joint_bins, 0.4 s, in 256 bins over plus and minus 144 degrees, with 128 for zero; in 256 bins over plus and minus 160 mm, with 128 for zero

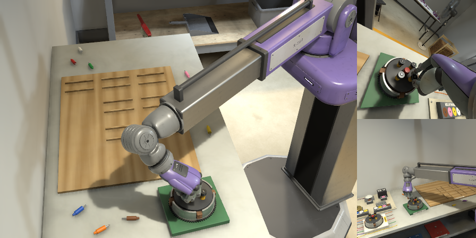R joints -18 86 276 31 -107 -122, 669 289 945, 0 0 -100, -81 59 0, 0, tips 13 42 119, 25 63 123, 6 45 117, -8 28 67, -17 30 58. Torso joints 705. Base. Camera 997 916 1847, -32 -67 -67, -90 43 0

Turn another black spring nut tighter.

129 128 119 130 132 134 0 128 128 129 128 129 128 128 122 123 128 128 128 128 128 128 128 128 128 128
